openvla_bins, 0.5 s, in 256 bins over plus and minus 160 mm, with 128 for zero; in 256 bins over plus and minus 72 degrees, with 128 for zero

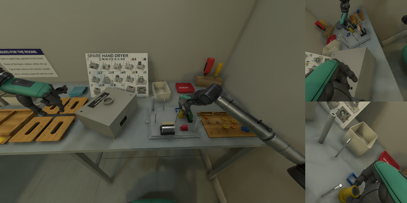R 169 53 573, 0 74 67, -29 -64 71, 11, tips 17 27 124, 16 62 125, 7 45 63, -10 43 56, -22 42 51. L -379 37 385, 0 75 66, -95 20 -23, 26, tips 15 -19 124, 15 -75 125, 7 -43 74, -10 -40 66, -21 -39 59. Base. Camera 479, 0 -75 -66

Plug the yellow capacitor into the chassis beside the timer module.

129 136 133 128 128 128 0 130 150 113 133 107 112 128 129 127 128 128 128 127 128 127 128 128 128 128 128 128 68 128 128 128 128 128 128 128 128 128 128 128 128 128 128 128 128 128 128
